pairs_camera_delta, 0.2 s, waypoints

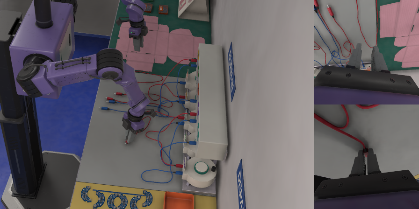R -123 148 1987, -23 76 61, 59 60 -54, 11. L -88 -280 2183, 4 75 66, 38 -62 68, 27. Base. Camera 2329, 9 -71 -70

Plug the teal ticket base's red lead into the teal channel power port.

R: position x=+1 y=-4 z=-4 grip=-11 | L: position x=+0 y=+0 z=+0 | base forward=+0 left=+0 turn_left=+0.0
